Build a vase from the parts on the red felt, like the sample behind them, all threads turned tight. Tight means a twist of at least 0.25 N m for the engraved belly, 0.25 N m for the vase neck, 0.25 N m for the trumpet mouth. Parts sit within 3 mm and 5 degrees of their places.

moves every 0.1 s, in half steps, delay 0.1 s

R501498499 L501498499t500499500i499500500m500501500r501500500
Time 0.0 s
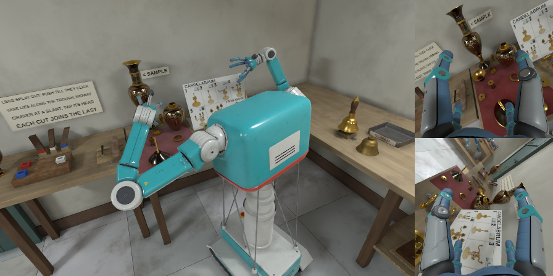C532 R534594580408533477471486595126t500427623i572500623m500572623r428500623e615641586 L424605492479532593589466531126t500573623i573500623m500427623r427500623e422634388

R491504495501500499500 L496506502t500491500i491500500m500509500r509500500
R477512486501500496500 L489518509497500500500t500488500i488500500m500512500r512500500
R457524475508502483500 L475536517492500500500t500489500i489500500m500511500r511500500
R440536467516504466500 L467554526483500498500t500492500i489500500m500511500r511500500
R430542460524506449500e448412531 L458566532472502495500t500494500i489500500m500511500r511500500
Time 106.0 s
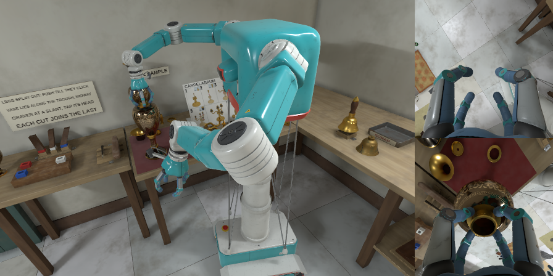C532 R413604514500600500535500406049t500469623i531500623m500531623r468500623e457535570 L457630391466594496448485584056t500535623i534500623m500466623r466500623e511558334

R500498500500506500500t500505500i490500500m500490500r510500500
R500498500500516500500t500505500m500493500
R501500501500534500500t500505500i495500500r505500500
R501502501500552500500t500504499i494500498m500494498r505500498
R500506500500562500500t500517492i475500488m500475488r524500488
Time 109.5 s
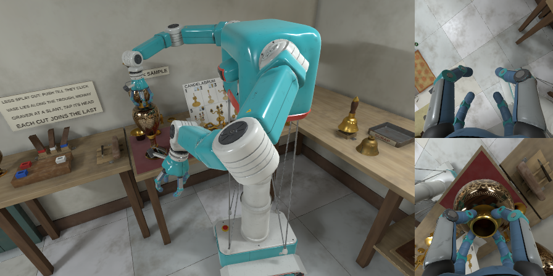C532 R413605515500600500459500591037t500475622i525500622m500525622r475500622e457538570 L457630391466594496448485584056t500535623i534500623m500466623r466500623e511558334

hold
hold
R499500499
R499504499500506500500
R500508500500512500500
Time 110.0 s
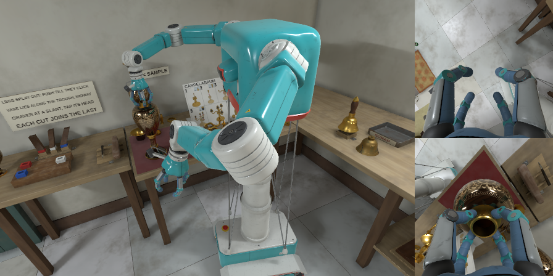C532 R413605515500600500457500590037t500475622i525500622m500525622r475500622e457538571 L457630391466594496448485584056t500535623i534500623m500466623r466500623e511558334

R500510500500518500500
R500510500500524500500
R500512500500528500500
R501512501500528500500
R501512501500520500500
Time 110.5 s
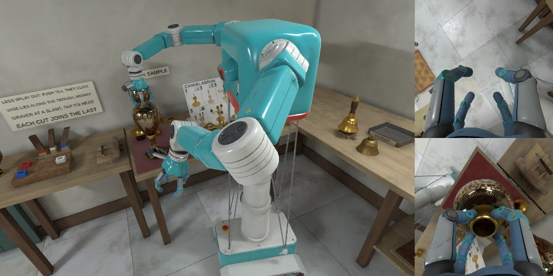C532 R413605515500600500474500597037t500475622i525500622m500525622r475500622e457538570 L457630391466594496448485584056t500535623i534500623m500466623r466500623e511558334

hold
hold
hold
R501504501t500517492i474501488m500475488r525501488
R501498501t500501500i499500500m500499500r501500500
Rt500499500i501500500m500501500r499500500
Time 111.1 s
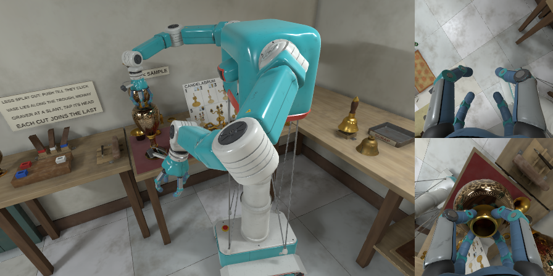C532 R413605515500600500479500598038t500474622i526500622m500525622r475500622e457538570 L457630391466594496448485584056t500535623i534500623m500466623r466500623e511558334

R501496501t500498500i502500500m500502500r498500500
R501494501t500497500i503500500m500503500r498500500
R501490501t500492500i508500500m500509500r492500500
R500482500t500481500i517500500m500517500r482500500
R503478500i517500500m500518500r482500500
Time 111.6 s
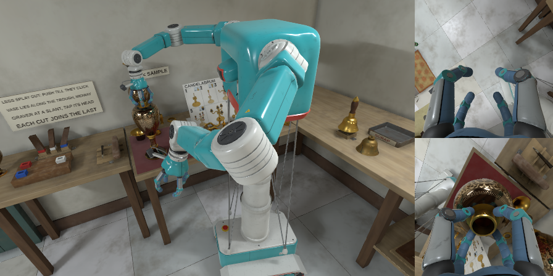C532 R413604515500600500480500598051t500467623i532500623m500532623r469500623e457537571 L457630391466594496448485584056t500535623i534500623m500466623r466500623e511558334

R504470501t500489500m500513500
R510460501499500501500r493500500
R530450506499498507500i503500500
R555448514497496514500
R577464524496494524500
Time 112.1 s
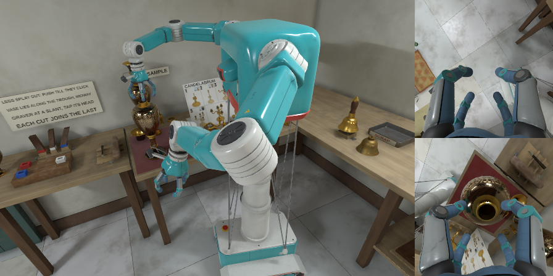C532 R417594516496600500479500598081t500453623i547500623m500547623r453500623e459533574 L457630391466594496448485584056t500535623i534500623m500466623r466500623e511558334

R588488529495494531500e554476579
R583522538495494531500e558490578
R570548548498492528500
R551564554503490520500
R535574556506492511500
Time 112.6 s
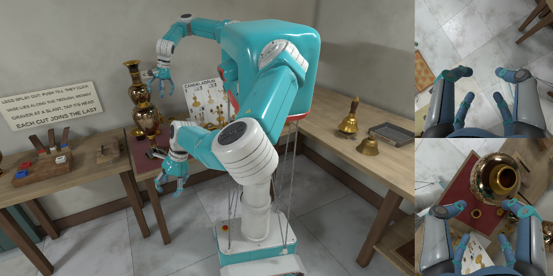C532 R436598526470595495473496596081t500453623i547500623m500547623r453500623e472529594 L457630391466594496448485584056t500535623i534500623m500466623r466500623e511558334

R521582556507492504500
R512586556509492503500
R507588551510492501500
R505590544508492500500e507536507
R505594535506490497500
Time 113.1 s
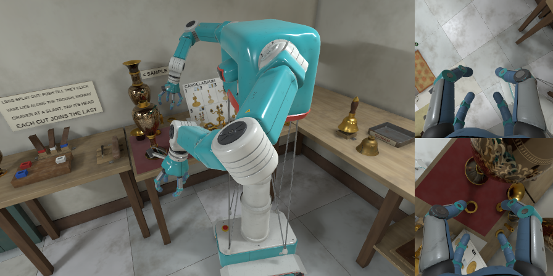C532 R440621540467594500467489594081t500453623i547500623m500547623r453500623e480539602 L457630391466594496448485584056t500535623i534500623m500466623r466500623e511558334

R505596530505492491500
R503598523505492483500
R502598518502492474500
R499596513499492469500e471544464
R499594507499494469500e467542457
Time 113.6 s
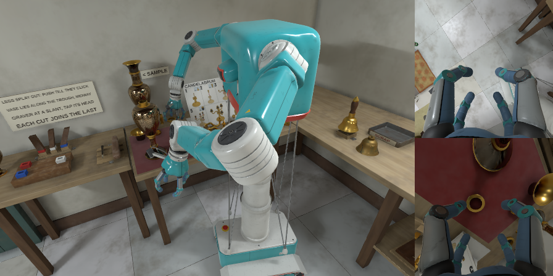C532 R441648547482598501458491590081t500453623i547500623m500547623r453500623e478551599 L457630391466594496448485584056t500535623i534500623m500466623r466500623e511558334

R500584503499496475500
R501572501500496480500
R501550501
R501532501500498497500
R501516501
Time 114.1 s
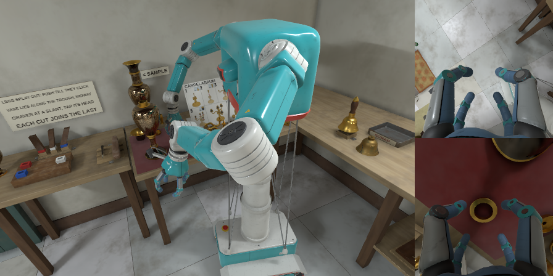C532 R441668548500600500453500588081t500453623i547500623m500547623r453500623e472562590 L457630391466594496448485584056t500535623i534500623m500466623r466500623e511558334

hold
R500498500500500500500
hold
hold
R503512500
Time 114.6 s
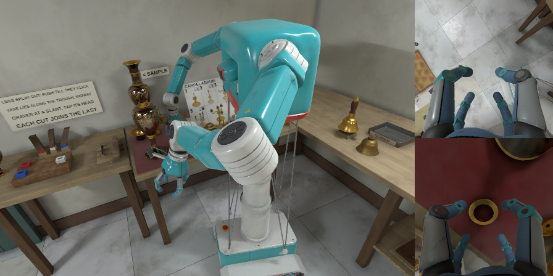C532 R441669548500600500453500588081t500453623i547500623m500547623r453500623e472564589 L457630391466594496448485584056t500535623i534500623m500466623r466500623e511558334

R503530500
R504542501
R503544503
R501536501
R501524499
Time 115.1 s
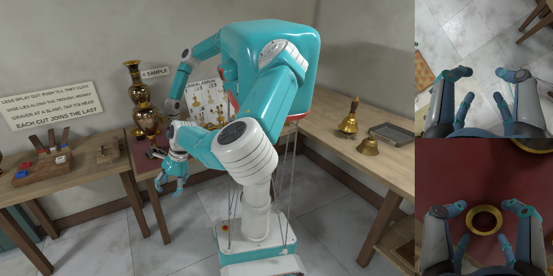C532 R442679548500600500453500588081t500453623i547500623m500547623r453500623e473570586 L457630391466594496448485584056t500535623i534500623m500466623r466500623e511558334

R503514500
hold
Rt500499501i502500501
Ri503500501r502500502
Rt500505500i496500501m500495500r506500501
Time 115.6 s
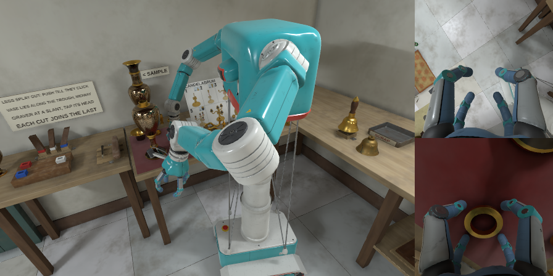C532 R441679548500600500453500588081t500453623i546500623m500547623r451500622e473572585 L458630391466594496448485584056t500535623i534500623m500466623r466500623e511558334

Rt500512500i489500500m500487500r513500501
hold
Rt500507500m500495500
Rt500505500i495500500m500495500
Rt500505500i496500500r512500500
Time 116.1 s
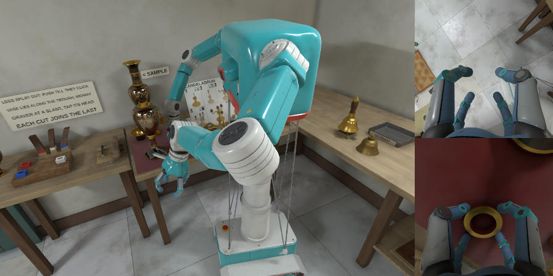C532 R441679548500600500453500588065t500460623i538500623m500538623r453500623e473572585 L458630391466594496448485584056t500535623i534500623m500466623r466500623e511558334

Rt500501500i499500500m500499500r506500500
Rt500515497i480500495m500480495r522500497
Rt500528490i462500484m500462484r539500487
Rt500537482i454500472m500453472r549500476
R502510504t500535484i457500475m500456474r544500479
R502494504t500533486i460500478m500459477r541500482e496492502
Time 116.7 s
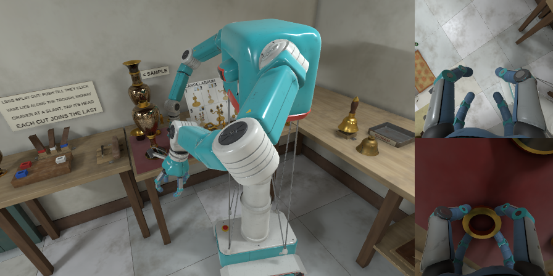C532 R442679547500600500453500588059t500462622i533500622m500534622r461500622e473572585 L458630391466594496448485584056t500535623i534500623m500466623r466500623e511558334

R502472504t500530488i462500480m500461480r539500484e496476510
R500438500500494506500i464500481m500462481r537500485e499454527
R503412500500486511500t500528489i465500482m500463482r536500486e504440537
R504398498503478520500t500528490i465500483m500464483r535500487e512432545
R503394497505474530500t500527490i466500484r534500487e518434542
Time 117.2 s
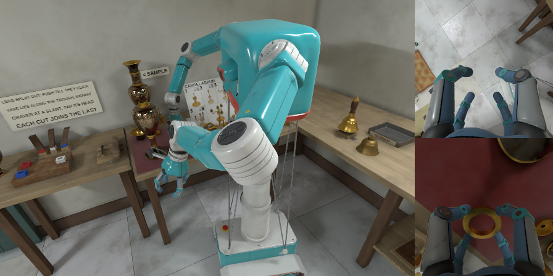C532 R442666548494600500447497585059t500462622i533500622m500535622r461500622e473563590 L457630391466594496448485584056t500535623i534500623m500466623r466500623e511558334

R503394494506468534500
R501392490509464531500
R501392484510464524500m500465484r534500488
R500392477510462515500
R498396470511458505500e499434501 Le500502500
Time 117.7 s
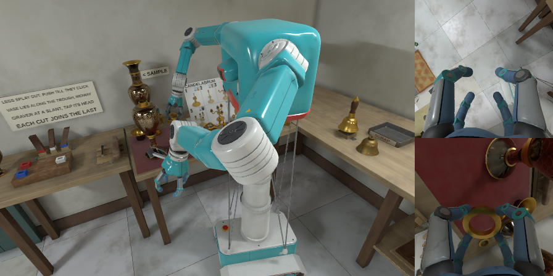C532 R441637545468595501427475563059t500462622i533500622m500535622r461500622e478546600 L457630391466594496448485584056t500535623i534500623m500466623r466500623e511558334

R498400465511458500500e493432493
R496402458511458500500e491440489
R496404452510458501500e490444485
R492408445508460500500
R485414441508460494500
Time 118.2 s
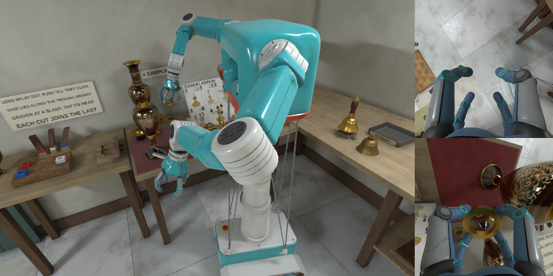C532 R440611534467594497409469527059t500462622i533500622m500535622r461500622e477529598 L457630391466594496448485584056t500535623i534500623m500466623r466500623e511558334

R469420440510460484500t500526491i467500485r533500488
R452428443511464477500
R430446446511466469500
R416470455511468466500
R419490466508472472500
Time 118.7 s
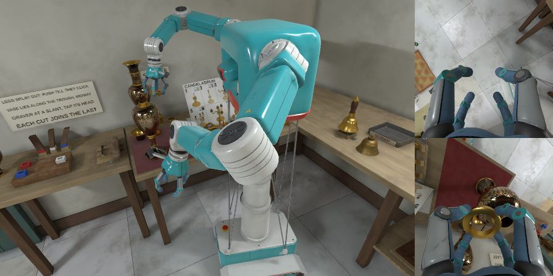C532 R427593519487599498401487493059t500462622i533500622m500535622r461500622e467520585 L457630391466594496448485584056t500535623i534500623m500466623r466500623e511558334

R429504476504480482500
R452514490503488491500
R476514496501492496500
R490510499
hold
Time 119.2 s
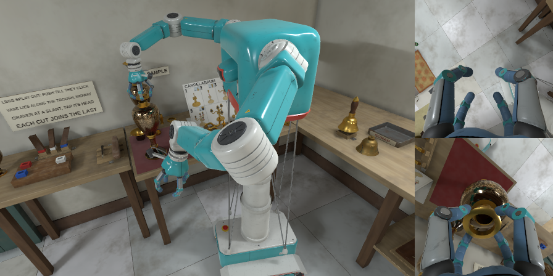C532 R413596514501600500402501478059t500462622i533500622m500535622r461500622e458525570 L457630391466594496448485584056t500535623i534500623m500466623r466500623e511558334

R500500500500500503500
hold
hold
hold
R501498499
R500502497
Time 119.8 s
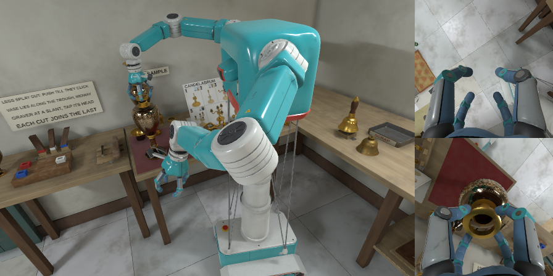C532 R413596514500600500403500478059t500462622i533500622m500535622r461500622e457526569 L457630391466594496448485584056t500535623i534500623m500466623r466500623e511558334

R500506497
R500508497
R501508499
R503508500
R503510500
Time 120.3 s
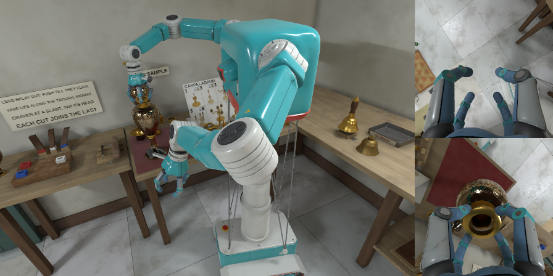C532 R412599514500600500403500478059t500462622i533500622m500535622r461500622e457527568 L457630391466594496448485584056t500535623i534500623m500466623r466500623e511558334

R501510501
R501508501
R503508500
R503508500e498498496
R503508500
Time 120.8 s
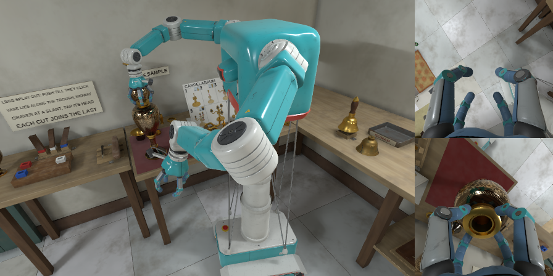C532 R412602514500600500402500478059t500462622i533500622m500535622r461500622e457529568 L457630391466594496448485584056t500535623i534500623m500466623r466500623e511558334

R500508500
R500508500
R501506501
R503502500
hold
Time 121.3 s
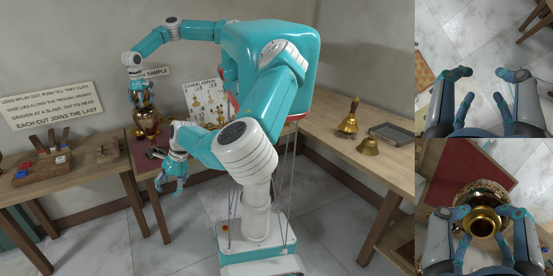C532 R412605514500600500402500478059t500462622i533500622m500535622r461500622e456530568 L457630391466594496448485584056t500535623i534500623m500466623r466500623e511558334

hold
Rt500516496i479500493m500478493r521500495
R503496500t500503500i496500500m500496500r504500500
Rt500499500i501500500m500501500r499500500
R501494501500500500500t500498500i502500500m500502500r498500500
R501492501t500497500i503500500m500503500r497500500
R500488500t500494500i508500500m500507500r494500500
R501482499t500494500i509500500m500508500
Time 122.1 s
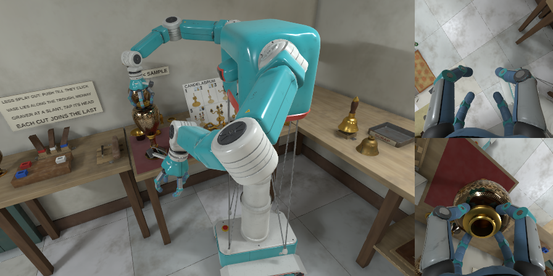C532 R412604514500600500403500478065t500459623i536500622m500538623r458500622e456529568 L457630391466594496448485584056t500535623i534500623m500466623r466500623e511558334

R503478500t500497500r497500500
R504470504
R507462510499500501500
R522458529499500510500i501500501r501500501
R536460549498500520500
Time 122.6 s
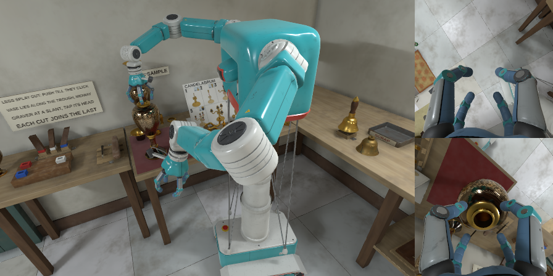C532 R413598515499600500403499478077t500454623i545500622m500545623r454500622e457526569 L457630391466594496448485584056t500535623i534500623m500466623r466500623e511558334

R544470561496500530500
R548484565496502533500
R552494570499502533500
R555498572502500527500
R558502578506500517500e573488565
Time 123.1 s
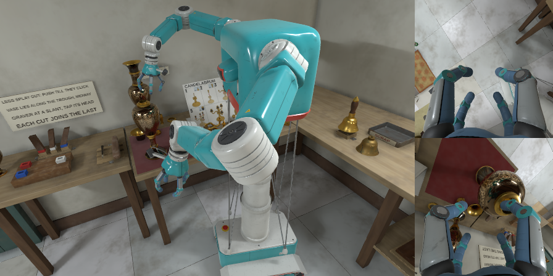C532 R423592530474597498406474479077t500455623i546500623m500545623r455500623e473519591 L457630391466594496448485584056t500535623i534500623m500466623r466500623e511558334

R560504582510502507500
R558506581511504500500
R558510581511504500500
R552514572508502500500
R544514561
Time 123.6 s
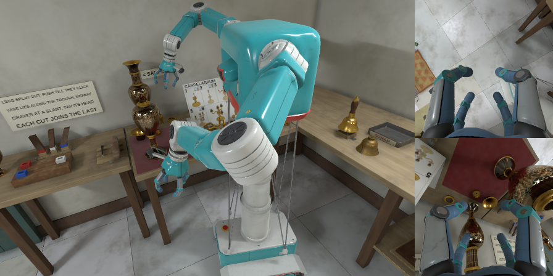C532 R439594552467594506408468478077t500455623i546500623m500545623r455500623e493518607 L457630391466594496448485584056t500535623i534500623m500466623r466500623e511558334

R529514542503500500500
R517516522
R507510510
R502504504
hold
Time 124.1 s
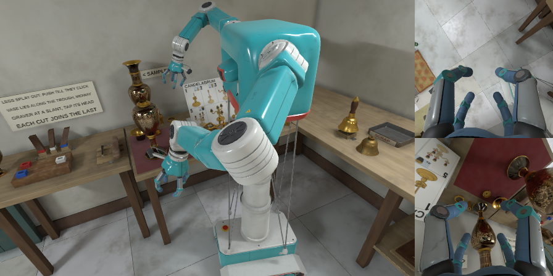C532 R446598562466594508408469478077t500455623i546500623m500545623r455500623e503519612 L457630391466594496448485584056t500535623i534500623m500466623r466500623e511558334

R501498499
hold
hold
B500500499
B499500493
B498500480
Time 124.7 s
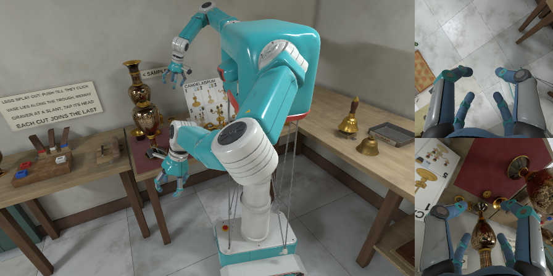C532 R446598562467594508408469478077t500455623i546500623m500545623r455500623e503519612 L457630391466594496448485584056t500535623i534500623m500466623r466500623e511558334

B496500465
R506498503 L503496503 B495499452
B494498442
R500498503 B493497433
L497498500 B492496424
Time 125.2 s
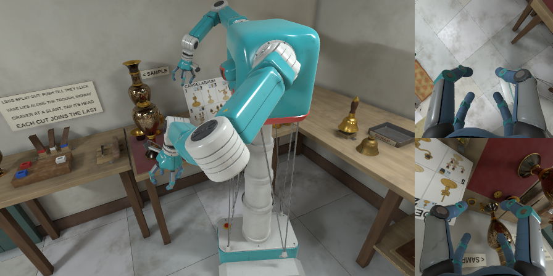C532 R460598573468594512406469490077t500455623i546500623m500545623r455500623e523519615 L450630402466594500459485590056t500535623i534500623m500466623r466500623e496558339

R503496500500502500500 L500498500 B492494420
L501498501 B492492420
B492490421
B493489423
B495487429
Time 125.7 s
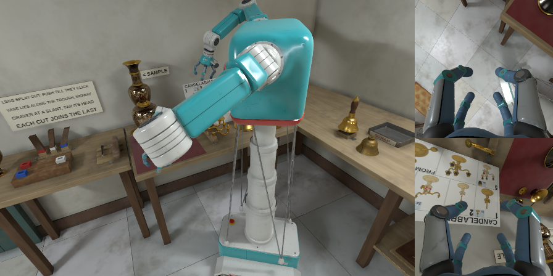C532 R491598589472594520406469514077t500455623i546500623m500545623r455500623e562519614 L440630426467594509482485597056t500535623i534500623m500466623r466500623e469558353

B497485443
B498484458
L499498499 B499483475
R497498497
R499498499500498500500 L501498496
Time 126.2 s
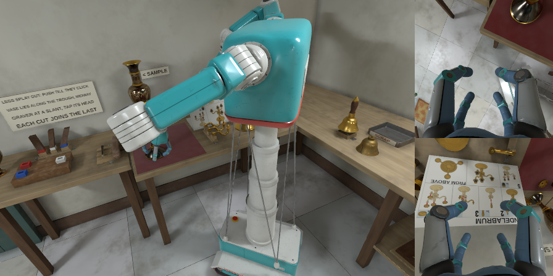C532 R513598596476594524409469529077t500455623i546500623m500545623r455500623e587519609 L435630444469594514499485599056t500535623i534500623m500466623r466500623e452558367

hold
hold
hold
hold
R514502511501496499500 B500500500
